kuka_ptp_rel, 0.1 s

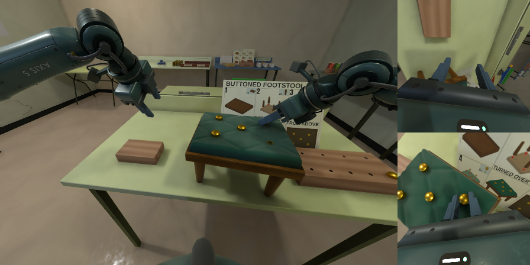R joints 112 65 -92 117 -86 62 17, 486 -200 998, 53 39 -75, 60 -80 2, 23. L joints 109 45 -80 107 -96 87 -40, 511 160 1035, 53 -11 -84, 82 -18 54, 59. Torso joints 257. Base. Camera 115 3 1202, 82 2 -57, 3 -100 0

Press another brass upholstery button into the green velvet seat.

R: GRIP(0.0)
